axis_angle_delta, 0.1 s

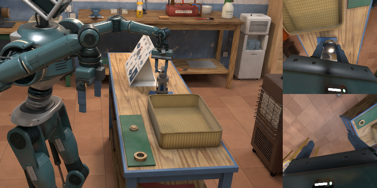R 411 -405 417, 0 0 -100, 0 100 0, 110. L 463 450 224, -1 1 -100, -100 -3 1, 40. Base. Camera 814 -1334 899, -23 88 -41, 96 27 4

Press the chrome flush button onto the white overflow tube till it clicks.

right position: 0.0 0.0 0.0
left position: -0.6 5.5 1.2; rotation: -0.01 0.00 1.00 6.3; gripper: 0.1
base: 0.0 0.0 0.0
